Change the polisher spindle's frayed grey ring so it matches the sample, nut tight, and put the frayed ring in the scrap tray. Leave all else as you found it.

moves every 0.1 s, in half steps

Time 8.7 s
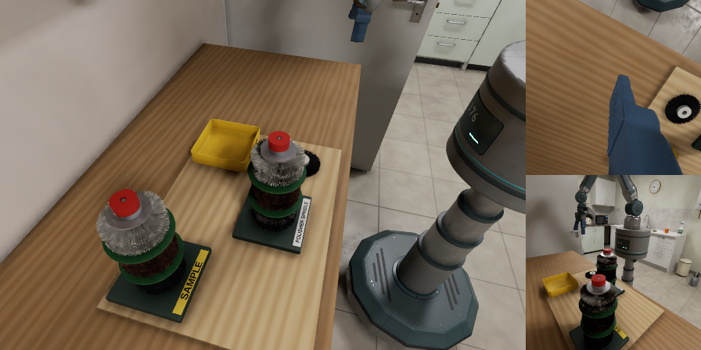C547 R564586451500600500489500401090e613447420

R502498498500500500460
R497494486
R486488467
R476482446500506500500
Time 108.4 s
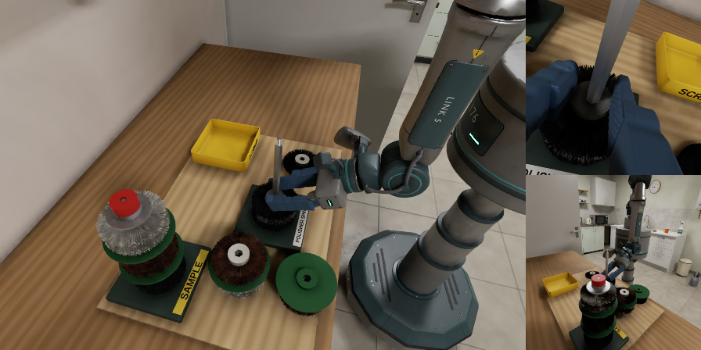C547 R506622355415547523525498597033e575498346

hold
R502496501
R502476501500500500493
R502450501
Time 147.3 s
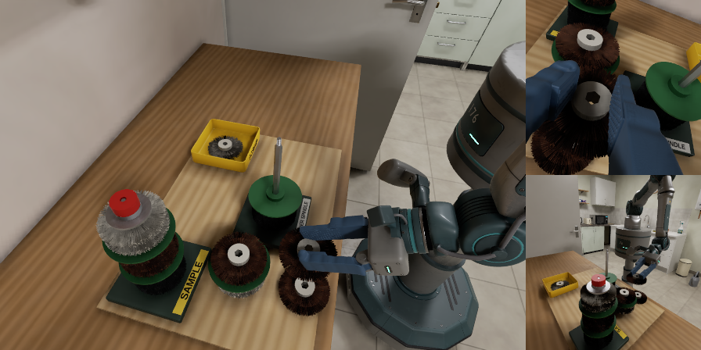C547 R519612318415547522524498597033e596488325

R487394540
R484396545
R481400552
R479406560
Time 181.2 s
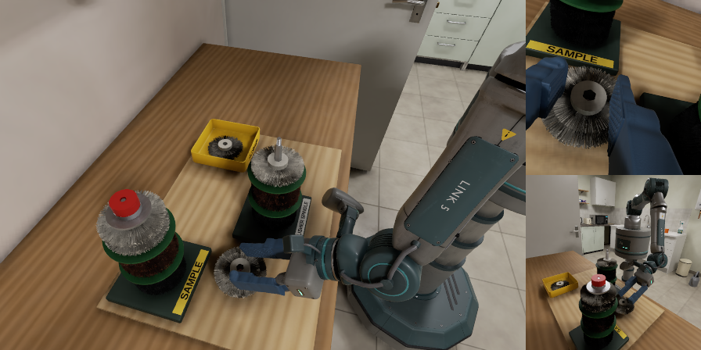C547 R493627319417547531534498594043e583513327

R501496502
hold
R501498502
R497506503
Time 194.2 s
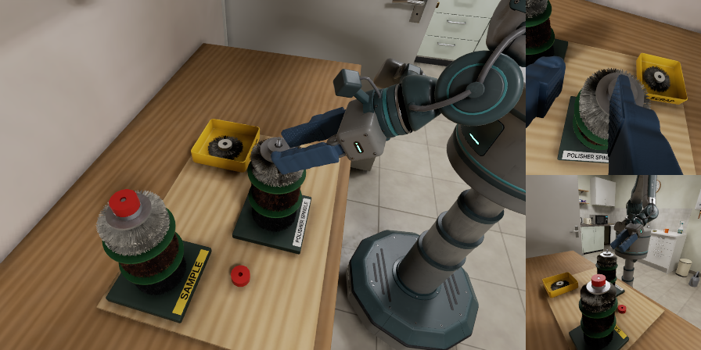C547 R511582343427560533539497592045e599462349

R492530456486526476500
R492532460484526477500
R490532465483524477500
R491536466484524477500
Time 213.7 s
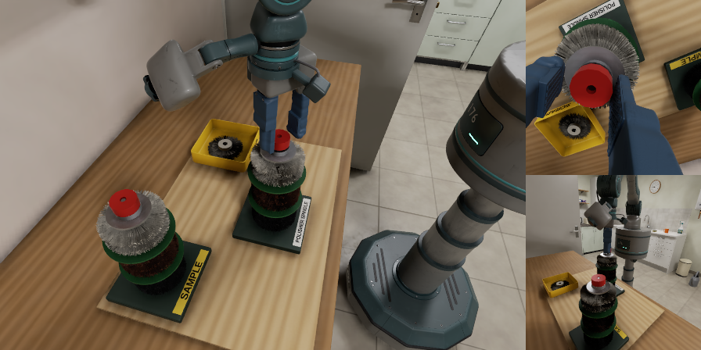C547 R505587347499600500424499435046e583470368

R518496488500388500500
R521498493500388500500
R522498498500390500500
R522496501497390499500
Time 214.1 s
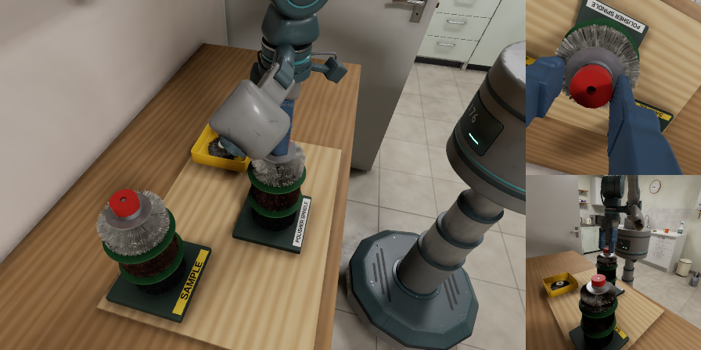C547 R509587345499600500497500400046e585468367

R523496503498388498500
R521498510500388500500
R521498512502388501500
R518496517500388500500
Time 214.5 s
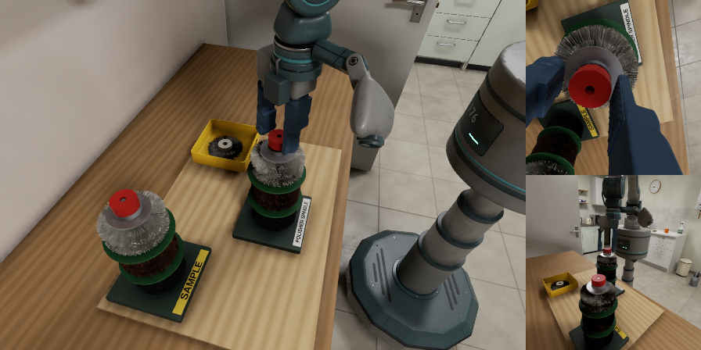C547 R513587346500600499574500432046e587465368

R513496519500390500500
R508498521502390499500
R506498523502388499500
R503498522502388500500
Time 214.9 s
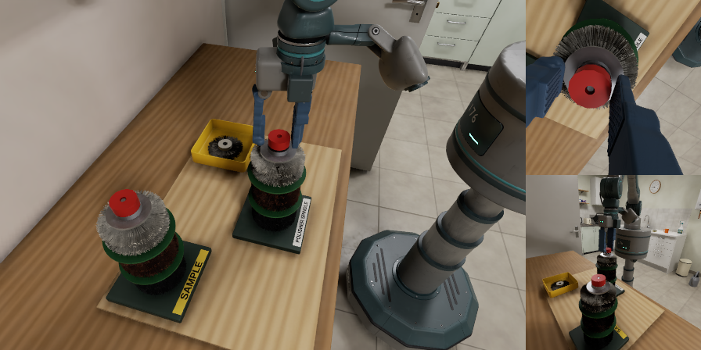C547 R514587350501600500600499499046e587464370

R498496522500388500500
R494496519500390500500
R490498517502392501500
R489498512502404501500
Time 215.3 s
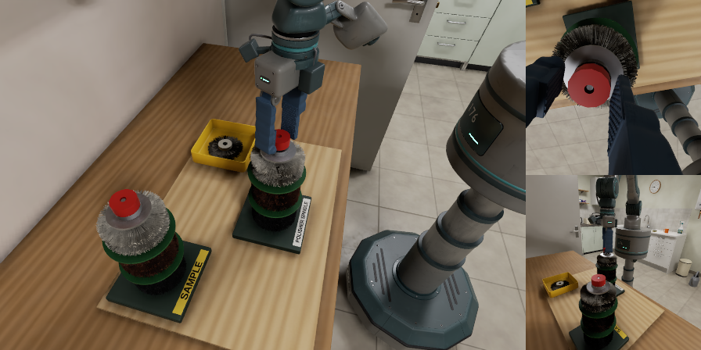C547 R512587354501600500561499580046e587465372

R490496507501422501500
R494496502501450502500
R498498501501478502500
hold
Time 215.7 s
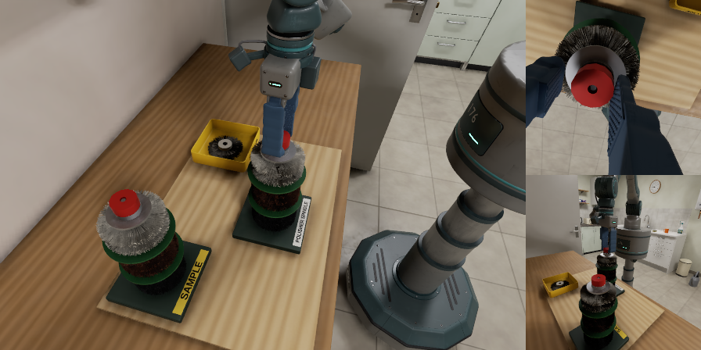C547 R511587355500600501533499594046e586466372

hold
hold
R503496501500502500460
R503496501500500500460
R503498503500500500460
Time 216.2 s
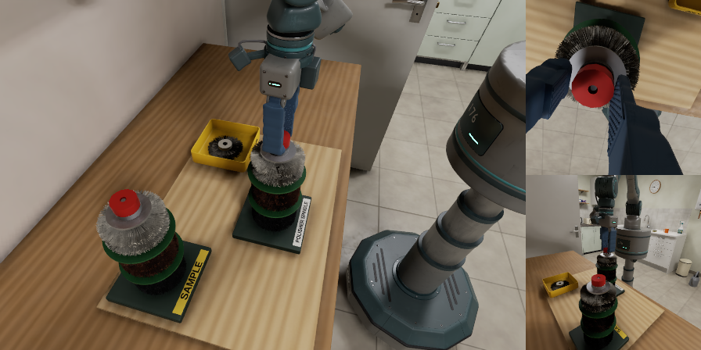C547 R510587354500600501533499594034e586466372

R504498505500500500465
hold
hold
R508498504500526500500
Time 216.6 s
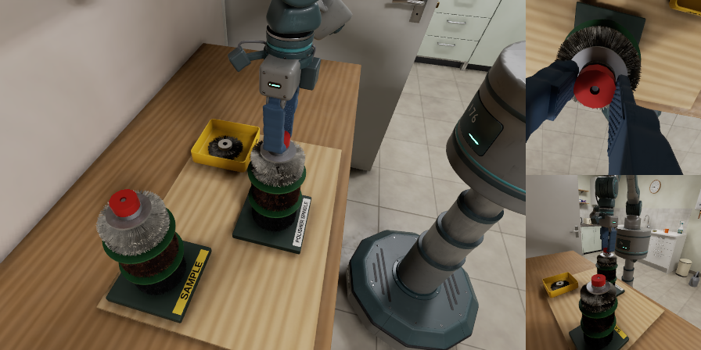C547 R511587354500600501535499594034e586466372

R514498497500570500500
R516496493497602499500
R515496490497610499500
R514496489499612499500
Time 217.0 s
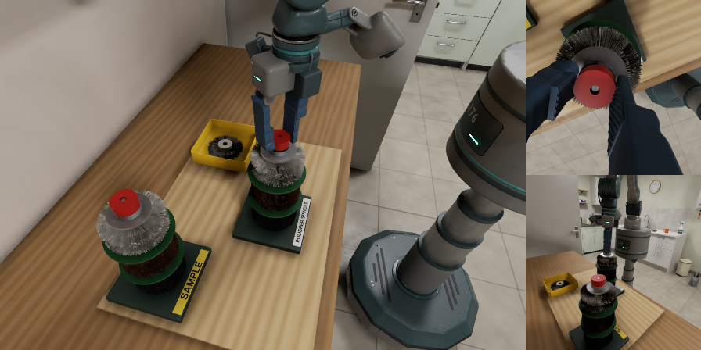C547 R513587352500600501584499554034e587465371

R510496488498612499500
R507496486498612499500
R502496486498612500500
R499496486498612500500
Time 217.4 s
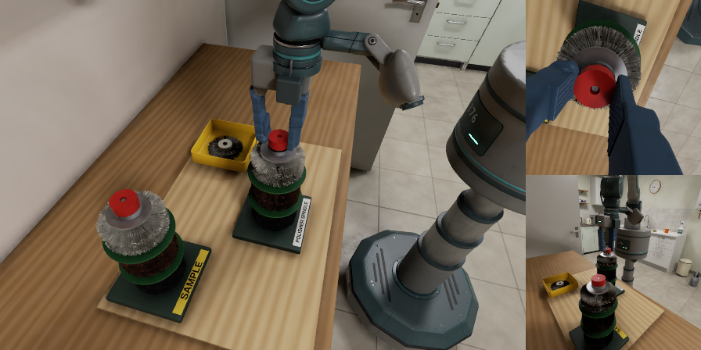C547 R513587348501600501593499463034e587465369

R496496487498614501500
R493496490498614501500
R491496492498612501500
R488496496499612502500
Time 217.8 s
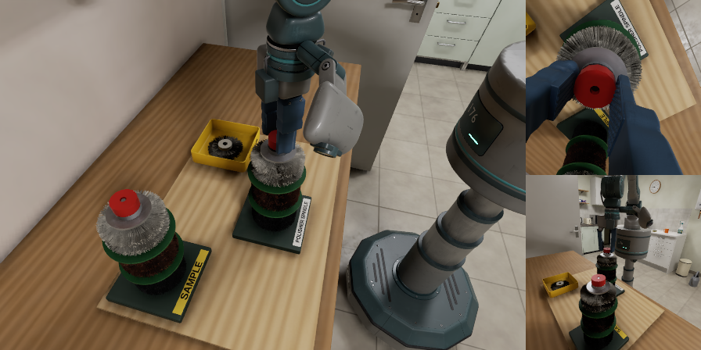C547 R511587346501600500534499406034e586467368

R487498498499612502500
R487498503498614501500
R486498506498614502500
R488498511500612502500
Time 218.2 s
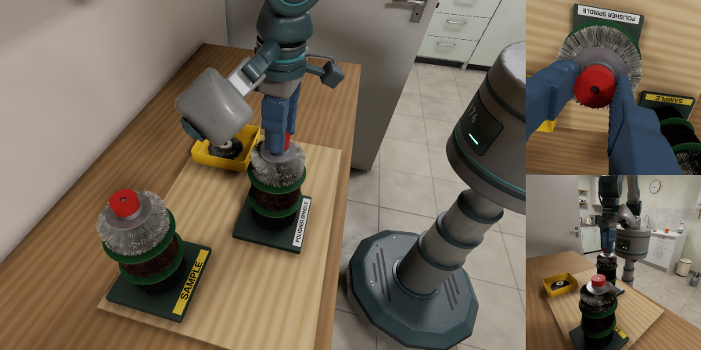C547 R507587346500600499451499413034e584469368

R490498513500612500500
R492498516500612500500
R495498517500612500500
R499498518500612500500
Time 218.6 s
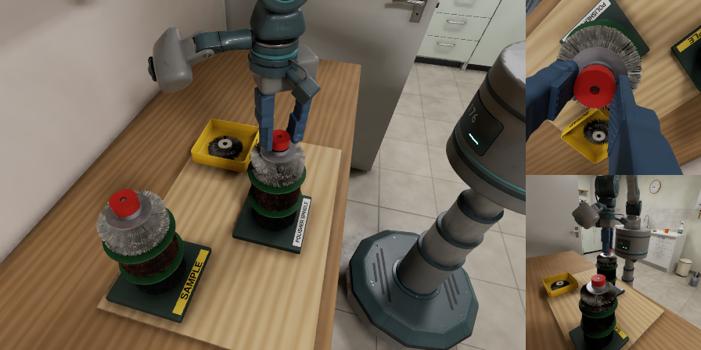C547 R505587349500600499405499468034e583470369

R502498520500612500500
R506498519500612500500
R510498519500612500500
R512498517500612500500
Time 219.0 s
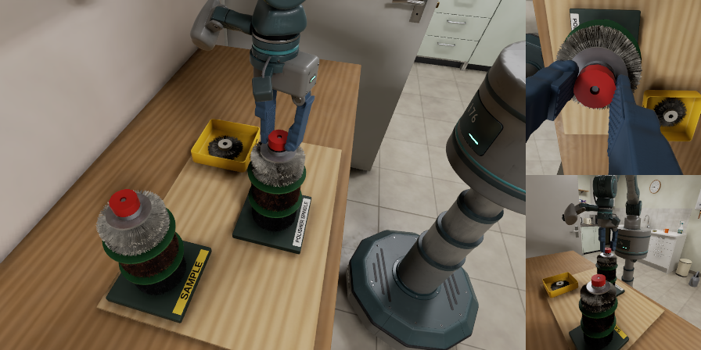C547 R506587353499600500420499559034e583469371

R516498516500610500500
R514498512500584500500
R510498507500540500500
R504498505500510500500
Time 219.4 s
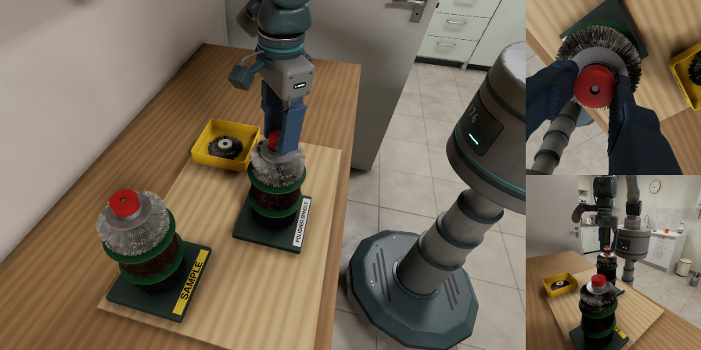C547 R507587354499600501458499591034e584467371

hold
hold
R505498504500498500512
hold
hold
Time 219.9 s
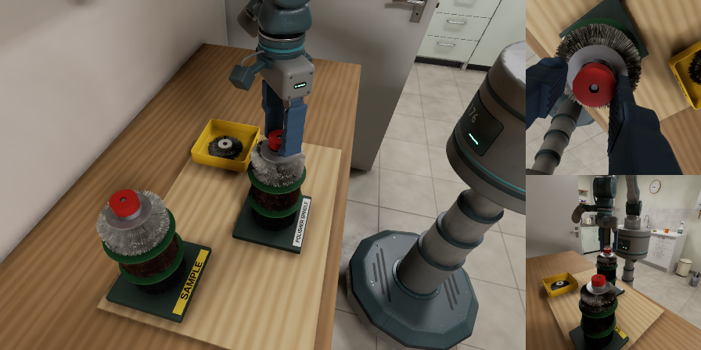C547 R508587354499600501458499591046e584467372

R502496501500500500500
R498496499500486500500
R493496501500460500500
R489496499500434500500
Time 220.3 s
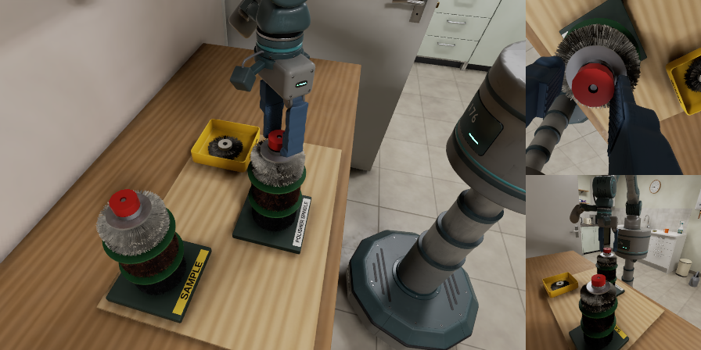C547 R507587354499600501450499587046e584468372

R490498494500410500500
R492498485499396502500
R496498482498390501500
R500496482501388502500
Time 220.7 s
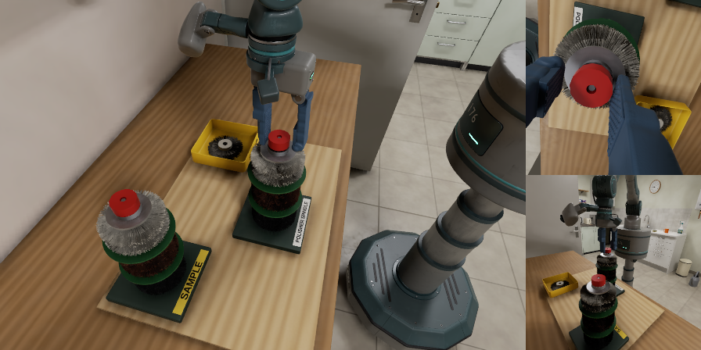C547 R504587351500600500403500525046e582470370

R502496483501388502500
R507496484498390500500
R511498484498390500500
R515498484499388502500
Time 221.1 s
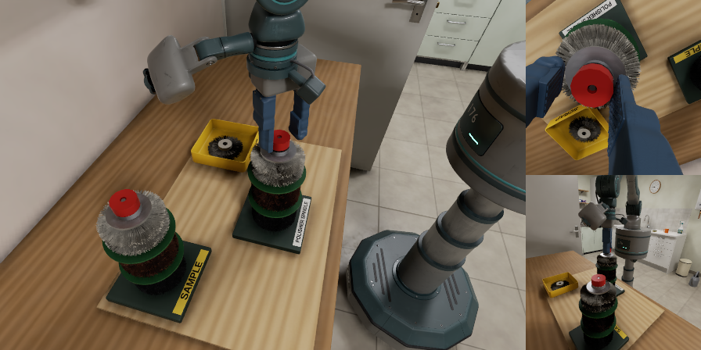C547 R505587347500600500417500444046e583470368

R518496488499388502500
R521496493500388500500
R522496498500388500500
R522498501498390501500
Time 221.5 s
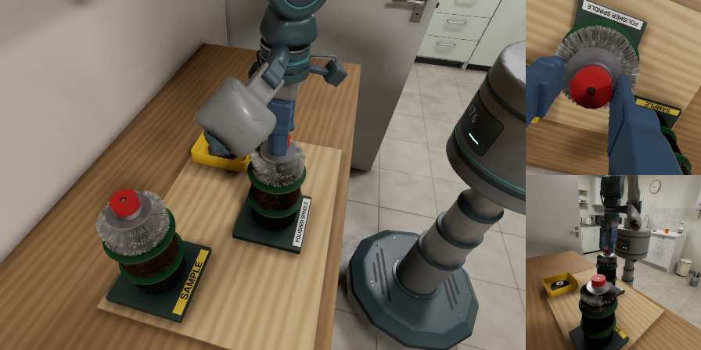C547 R509587345499600500487500401046e585468367

R523498503498390498500
R521498510500388498500
R519496514500388500500
R517496516500388500500
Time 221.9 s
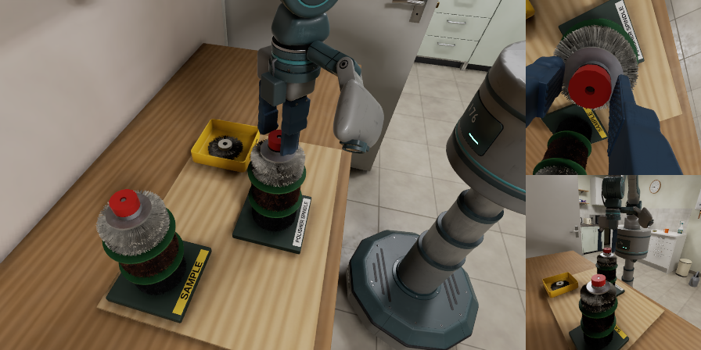C547 R513587346500600499566499424046e587466368

R516496519500388500500
R511498522500390500500
R506498522502390499500
R501498522502388500500
